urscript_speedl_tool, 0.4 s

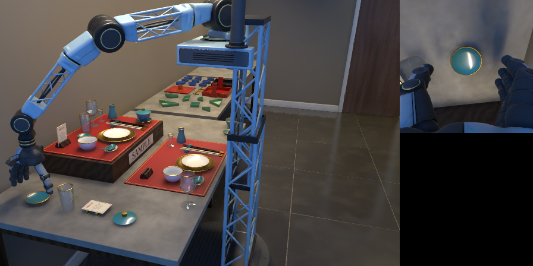R -674 742 1282, -2 100 1, -89 -2 45, 148, tips 0 -87 176, 30 84 178, 0 84 178, -30 84 178. Base. Camera 826, 1 37 93, 100 -2 0

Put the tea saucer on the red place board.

speedl(in_tool([-0.005, 0.000, 0.055, 0.01, 0.02, 0.00]), a=5)
rq_move(34)
set_thumb([0.000, 0.021, 0.000])
set_index([0.000, -0.021, 0.000])
set_middle([0.000, -0.023, 0.000])
set_ring([0.000, -0.020, 0.001])
set_base([0.000, 0.000, 0.000])
